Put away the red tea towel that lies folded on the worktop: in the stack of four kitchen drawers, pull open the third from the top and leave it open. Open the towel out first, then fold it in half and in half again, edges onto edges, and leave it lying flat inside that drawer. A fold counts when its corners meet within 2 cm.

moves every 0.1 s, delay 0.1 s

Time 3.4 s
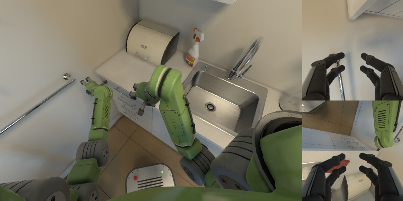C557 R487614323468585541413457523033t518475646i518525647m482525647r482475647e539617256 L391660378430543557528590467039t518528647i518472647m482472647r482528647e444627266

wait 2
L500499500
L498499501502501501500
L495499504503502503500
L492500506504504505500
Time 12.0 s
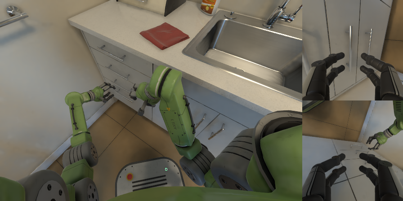C557 R488614323468585541413457523033t518475646i518525647m482525647r482475647e539618257 L429669374547556568468583454040t518528647i518472647m482472647r482528647e432628262

hold
hold
L503502503
L506504507500501500500
L511509514
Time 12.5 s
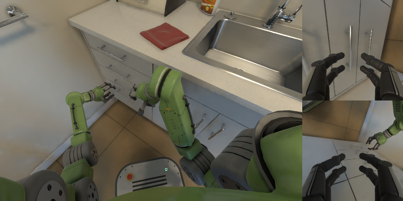C557 R487614323468585542413457523033t518475646i518525647m482525647r482475647e539618257 L429670375547556568468583454040t518528647i518472647m482472647r482528647e432628263

L514512520
L516515522
L515514521
L513512517
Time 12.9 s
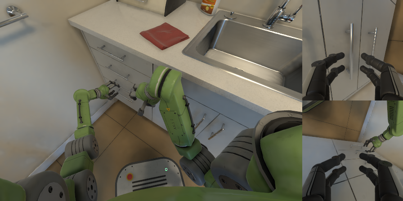C557 R487614323468585542413457523033t518475646i518525647m482525647r482475647e538618256 L435675383548556567468583454040t518528647i518472647m482472647r482528647e432627269

L511510514
L510510512
L509509512
L507508510
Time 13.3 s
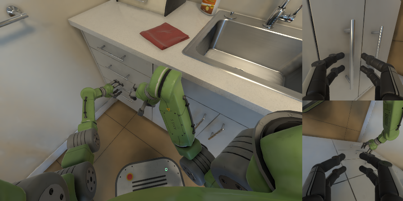C557 R487614323468585542413457523033t518475646i518525647m482525647r482475647e539618256 L439679389548556567468583454040t518528647i518472647m482472647r482528647e433625276

L506506507
L504503503
hold
hold
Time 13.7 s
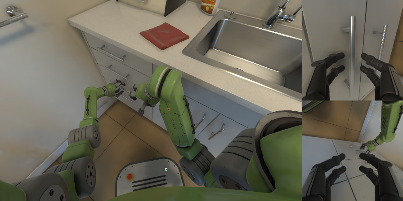C557 R487614323468585542413457523033t518475646i518525647m482525647r482475647e539618256 L441682392548556567468583454040t518528647i518472647m482472647r482528647e433624279

Lt500497500i500503500m500503500r500497500
Lt500495500i500505500m500505500r500495500
Lt500495500i500505500m500505500r500495500
Lt500495500i500505500m500505500r500495500
Lt500495500i500505500m500505500r500495500
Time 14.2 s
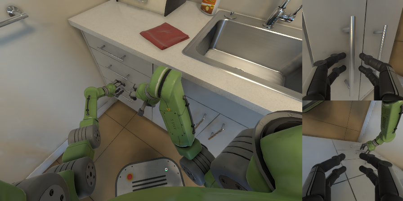C557 R487614323468585542413457523033t518475646i518525647m482525647r482475647e539618256 L441682392548556567468583454030t518523647i518477647m482477647r482523647e433624279

Lt500495500i500505500m500505500r500495500
Lt500495500i500505500m500505500r500495500
Lt500495500i500505500m500505500r500495500
Lt500495500i500505500m500505500r500495500
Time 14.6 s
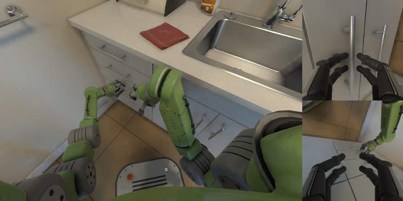C557 R487614323468585542413457523033t518475646i518525647m482525647r482475647e539618256 L441682392548556567468583454018t518517647i518482647m482482647r482518647e433624279

Lt500495500i500505500m500505500r500495500
Lt500495500i500505500m500505500r500495500
Lt500495500i500505500m500505500r500495500
Lt500495500i500505500m500505500r500495500
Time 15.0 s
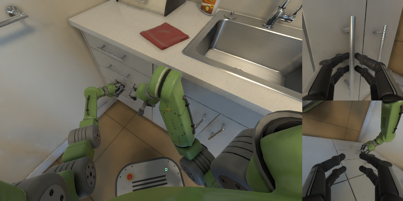C557 R487614323468585542413457523033t518475646i518525647m482525647r482475647e539618256 L441682392548556567468583454006t518510647i518488647m482488647r482512647e433624279

Lt500495500i500505500m500505500r500495500
Lt500496500i500506500m500506500r500494500
Lt500494497i500510496m500510496r500491496
Lt500482489i500527484m500526484r500474484
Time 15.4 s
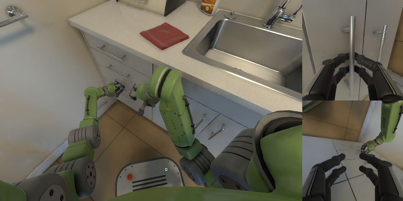C557 R487614323468585542413457523033t518475646i518525647m482525647r482475647e539618256 L441682392548556567468583454000t518506647i518492648m482493647r482507647e433624279

Lt500472480i500540469m500539469r500462470
Lt500470478i500541466m500541466r500462468
L498497498t500472480
L495496494500500500500t500473481r500463470
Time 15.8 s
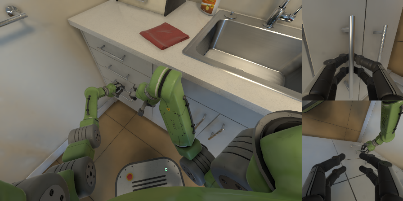C557 R487614323468585541413457523033t518475646i518525647m482525647r482475647e539618256 L442683392548557567467582454000t518501644i518497645m482495645r482502644e433624279

L492495490
L487494484
L482493477
L474493466i500542465
